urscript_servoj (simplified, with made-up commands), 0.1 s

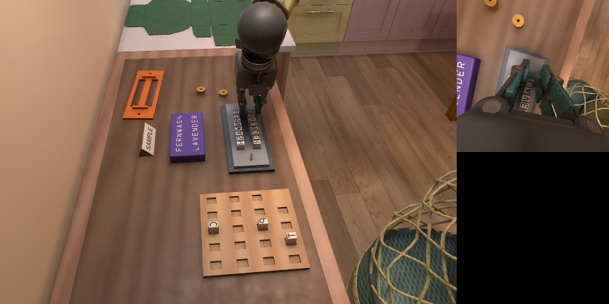R joints 119 21 53 109 -81 -76 -27, 686 -71 59, 9 -33 -94, -97 -25 0, 23. Torso joints 528. Camera 630 606 555, 11 -71 -70, -99 -16 1
servoj([2.0713, 0.3715, 0.9190, 1.9079, -1.4054, -1.3332, -0.4690])
rq_move(203)
set_torso([0.528])

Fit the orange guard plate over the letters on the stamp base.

servoj([2.0715, 0.3716, 0.9199, 1.9075, -1.4043, -1.3330, -0.4693])
rq_move(187)
